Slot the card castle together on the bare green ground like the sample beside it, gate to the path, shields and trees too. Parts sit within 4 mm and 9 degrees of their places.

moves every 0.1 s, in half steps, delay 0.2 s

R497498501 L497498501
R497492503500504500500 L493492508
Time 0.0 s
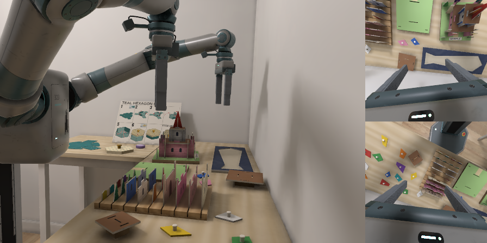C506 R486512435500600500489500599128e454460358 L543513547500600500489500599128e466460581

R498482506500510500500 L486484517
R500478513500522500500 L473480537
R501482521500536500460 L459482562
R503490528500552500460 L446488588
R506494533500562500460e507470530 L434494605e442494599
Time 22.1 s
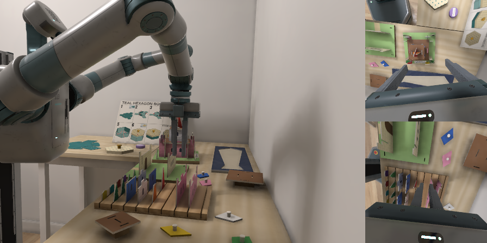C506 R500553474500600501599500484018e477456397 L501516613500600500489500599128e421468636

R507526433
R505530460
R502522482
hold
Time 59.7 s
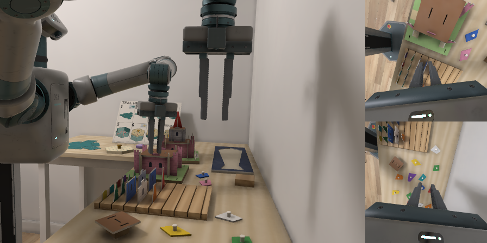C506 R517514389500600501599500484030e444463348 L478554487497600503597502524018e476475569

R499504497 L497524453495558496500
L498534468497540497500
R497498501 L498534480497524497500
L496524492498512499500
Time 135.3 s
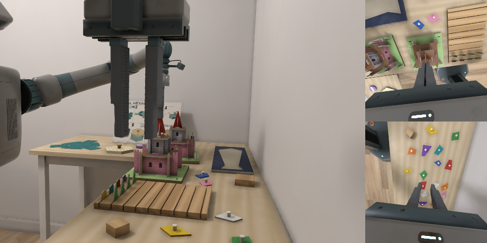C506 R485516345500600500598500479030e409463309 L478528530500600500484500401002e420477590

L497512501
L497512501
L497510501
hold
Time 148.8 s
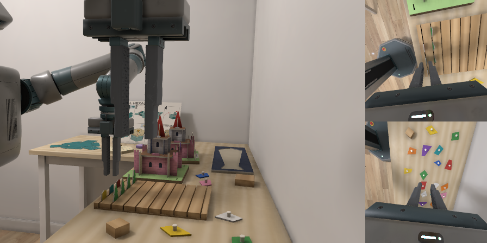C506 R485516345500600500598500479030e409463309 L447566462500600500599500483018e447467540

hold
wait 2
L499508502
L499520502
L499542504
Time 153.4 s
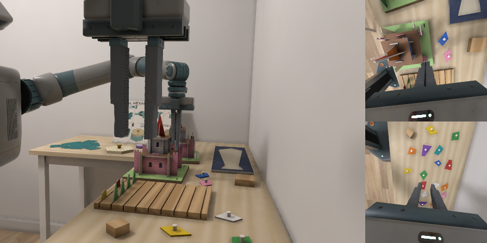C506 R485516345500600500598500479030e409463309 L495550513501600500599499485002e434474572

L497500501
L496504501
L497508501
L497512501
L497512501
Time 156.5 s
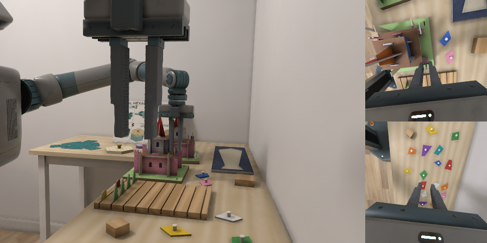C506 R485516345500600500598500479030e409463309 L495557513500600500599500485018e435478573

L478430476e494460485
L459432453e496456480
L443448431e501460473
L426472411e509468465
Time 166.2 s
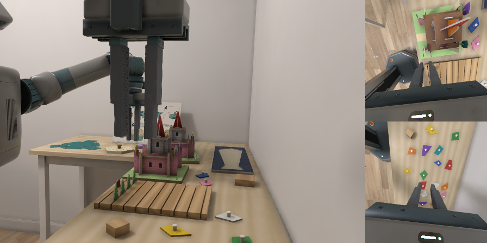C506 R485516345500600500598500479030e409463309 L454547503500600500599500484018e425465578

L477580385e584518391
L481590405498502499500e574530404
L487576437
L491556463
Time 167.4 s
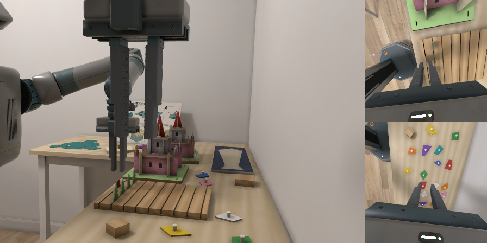C506 R485516345500600500598500479030e409463309 L449568474500600500599500483018e444470554

L497554501
L497540501
L497522501
hold
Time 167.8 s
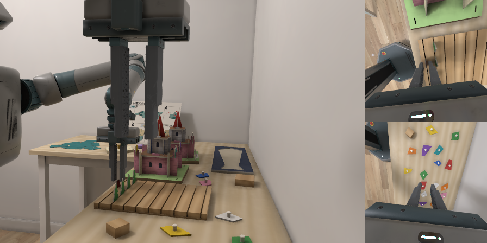C506 R485516345500600500598500479030e409463309 L449576475500600500599500483018e446476553

hold
hold
L497498501500500500482
hold
hold
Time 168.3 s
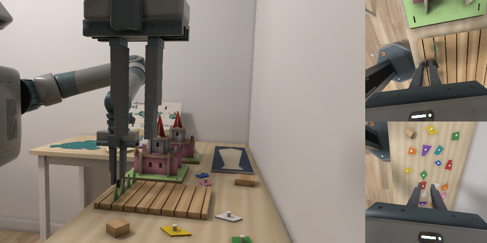C506 R485516345500600500598500479030e409463309 L449578475500600500599500483018e447477553

hold
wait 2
L499488502e496488499
L499472502
L499442502
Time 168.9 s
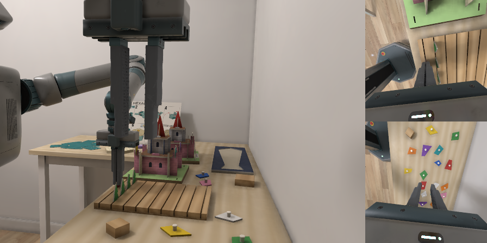C506 R485516345500600500598500479030e409463309 L449577475500600500599500483002e447477553

L500414506
L501388521
L505374544e445438553
L509376575e428446577
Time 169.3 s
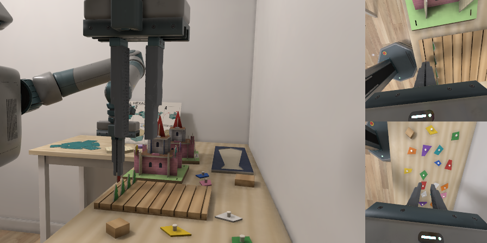C506 R485516345500600500598500479030e409463309 L450565475500600500599500483002e442469555

L513388601e420464596
L517416621500498500500e417490605
L520444633e419510606
L520472639e423526601
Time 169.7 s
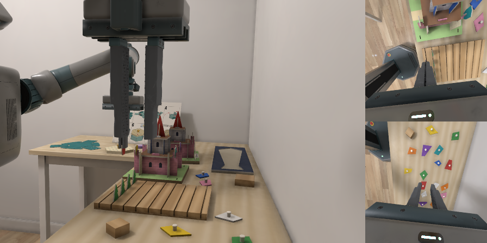C506 R485516345500600500598500479030e409463309 L452546490500600499599500483002e429462571

L520488639e427536594
L520496639502498501500e430542586
L520498637e430544578
L520500637e431544570
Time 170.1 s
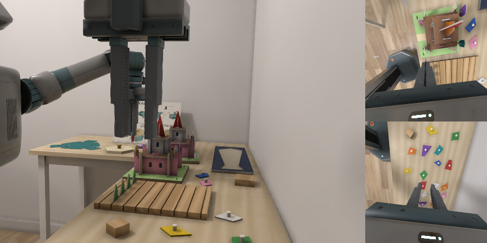C506 R485516345500600500598500479030e409463309 L456542514500600499599500484002e415467589

L519504635e434542560
L518518619
L514534599
L509542568
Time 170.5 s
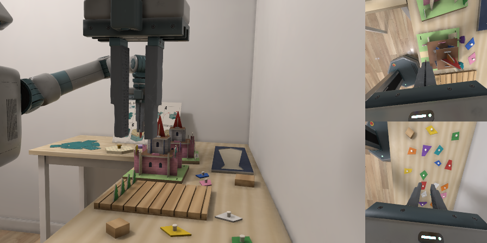C506 R485516345500600500598500479030e409464309 L460543536500600499599500485002e403475600

L506538540
L503524518
hold
hold
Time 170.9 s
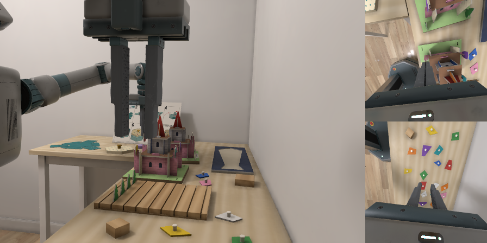C506 R485516345500600500598500479030e409463309 L461550545500600500599500485002e400480604

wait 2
L498500499
L497502501
L497506501
L497510501
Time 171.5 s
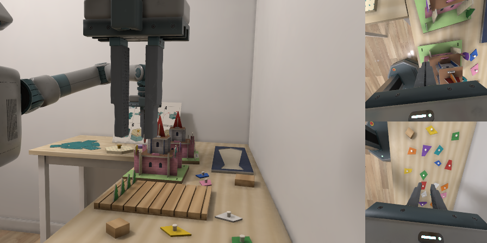C506 R485516345500600500598500479030e409463309 L461550546500600500599500485002e400481604

L498512499
L498514499
L498514499
L498514499
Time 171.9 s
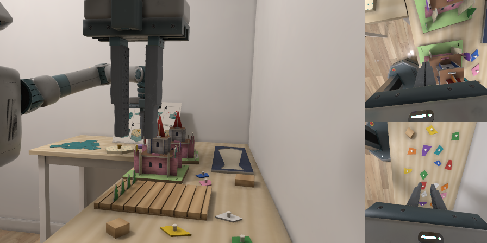C506 R485516345500600500598500479030e409463309 L461552546500600500599500485002e400482604

L498512499
L497512501
L497512501
L497514501
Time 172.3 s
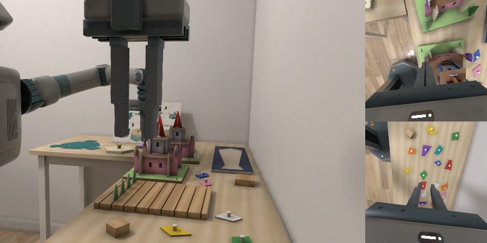C506 R485516345500600500598500479030e409463309 L461555546500600500599500485002e400483605

L498512499
Le503496499
hold
hold
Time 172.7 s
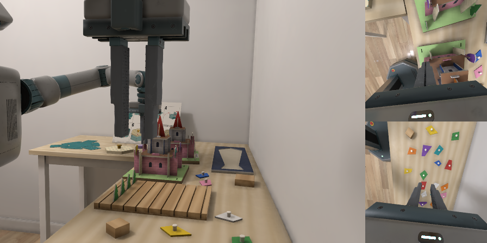C506 R485516345500600500598500479030e409463309 L461557546500600500599500485002e400483605

hold
L498500499500500500516
hold
hold
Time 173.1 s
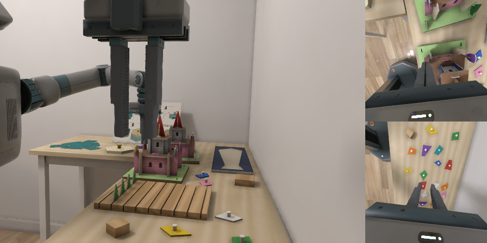C506 R485516345500600500598500479030e409463309 L461557546500600500599500485003e400483605

L497498501
hold
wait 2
L498488499
L499476497
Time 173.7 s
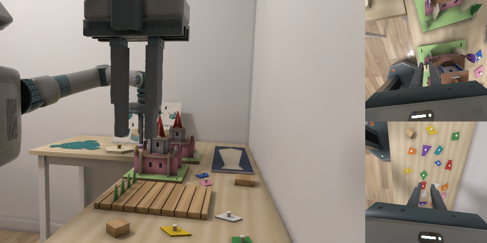C506 R485516345500600500598500479030e409463309 L461557546500600500599500485018e400483605

L499452491
L499430479
L498408455
L498400430e535436459
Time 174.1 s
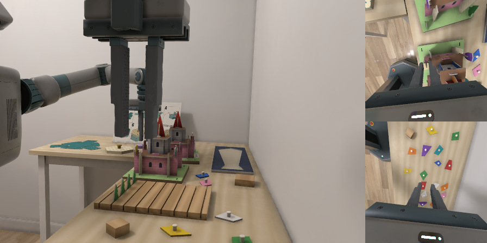C506 R485516345500600500598500479030e409463309 L461551544500600500599500485018e400480604

L498410405e548430444
L497432387e560432433
L496472379e567450431
L497510375e577466426
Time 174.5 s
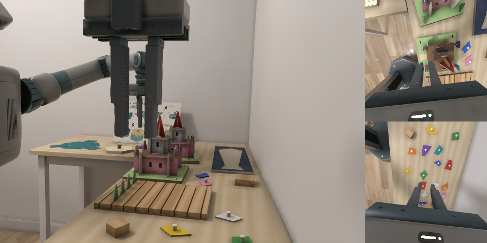C506 R485516345500600500598500479030e409463309 L461536530500600500599500485018e407469596

L495552374e584488424
L497580375498502499500e592506419
L496602377e595520415
L497612381498502499500e596530412
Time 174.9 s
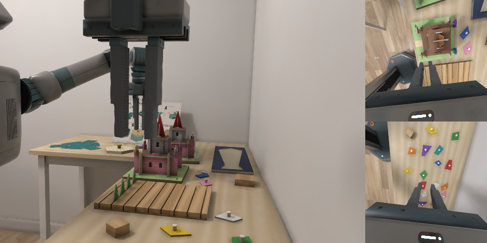C506 R485516345500600500598500479030e409463309 L461541509500600501599500484018e421465583

L496610398e586538417
L495598418e572542429
L497572446e547534452
L497548470
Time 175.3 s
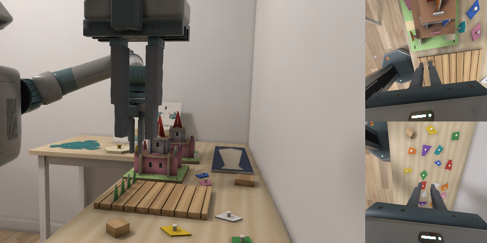C506 R485516345500600500598500479030e409463309 L461560490500600501599501484018e436470568

L497524489
hold
hold
L497500501
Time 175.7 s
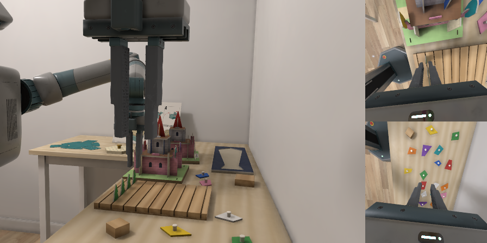C506 R485516345500600500598500479030e409463309 L461566486500600500599500484018e439473564

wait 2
L497506501
L497514503500502500500
L497528503
L499536504
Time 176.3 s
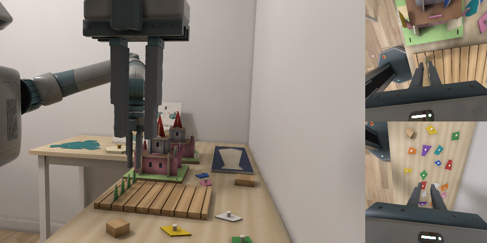C506 R485516345500600500598500479030e409463309 L460567486500600500599500483018e440474564

L499536502
L497528501
L497516501
L497506501
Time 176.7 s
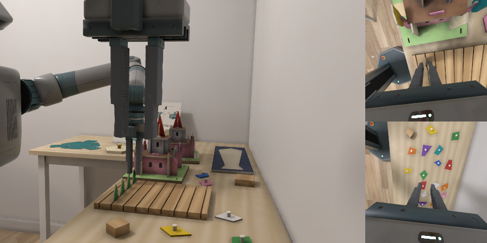C506 R485516345500600500598500479030e409463309 L460573486500600500599500483018e441478564

hold
hold
L499498502500500500482
hold
L497498501
